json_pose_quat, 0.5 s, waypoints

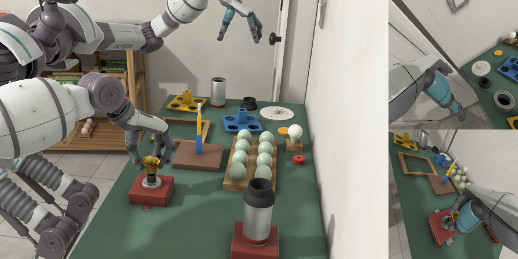R 538 -276 102, 0 0 -100, 76 65 0, 22, tips 22 34 153, 29 72 154, 6 81 155. L 699 470 249, 0 0 -100, -100 0 0, 119, tips 22 14 152, 30 -130 154, 6 -130 154. Camera 812 -1173 660, -15 88 -45, 98 18 1
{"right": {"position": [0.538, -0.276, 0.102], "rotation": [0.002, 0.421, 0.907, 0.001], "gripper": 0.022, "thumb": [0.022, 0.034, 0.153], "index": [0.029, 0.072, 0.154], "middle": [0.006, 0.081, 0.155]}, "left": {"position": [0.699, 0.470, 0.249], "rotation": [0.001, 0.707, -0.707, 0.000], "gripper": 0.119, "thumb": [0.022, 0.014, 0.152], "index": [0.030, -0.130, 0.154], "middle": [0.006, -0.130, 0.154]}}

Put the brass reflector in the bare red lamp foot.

{"right": {"position": [0.537, -0.272, 0.095], "rotation": [0.003, 0.421, 0.907, 0.000], "gripper": 0.007, "thumb": [0.022, 0.042, 0.151], "index": [0.030, 0.069, 0.153], "middle": [0.006, 0.075, 0.153]}}
